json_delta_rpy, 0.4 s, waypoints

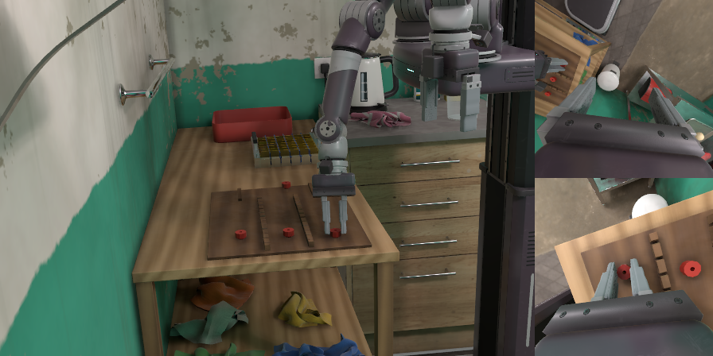R 358 207 29, 4 39 -92, 99 -12 0, 25. L 186 434 317, -1 0 -100, -35 94 0, 94. Base. Camera 560 1507 571, -4 -95 -30, -100 6 -6

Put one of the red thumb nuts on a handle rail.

{"right": {"position": {"x": 0.3, "y": 0.3, "z": 31.6}, "rotation": {"roll": -0.1, "pitch": -0.4, "yaw": 0.0}, "grip": 0.18}, "left": {"position": {"x": 0.0, "y": -0.5, "z": 0.2}, "rotation": {"roll": -0.1, "pitch": -0.4, "yaw": -0.6}}, "base": {"forward": -0.2, "left": 0.2, "turn_left": 0.0}}
